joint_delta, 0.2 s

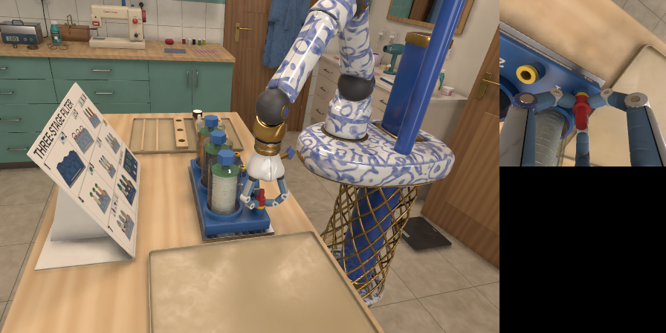R joints -41 38 -6 100 5 42 -57, 444 285 68, 0 0 -100, 2 100 0, 19, tips 0 -19 131, 15 8 131, -14 8 131. Torso joints 591. Base. Camera 694 920 552, -28 -83 -49, -96 27 9

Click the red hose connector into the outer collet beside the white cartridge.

R500493500503498506502485t500510495i483492488m515492489 B500500500
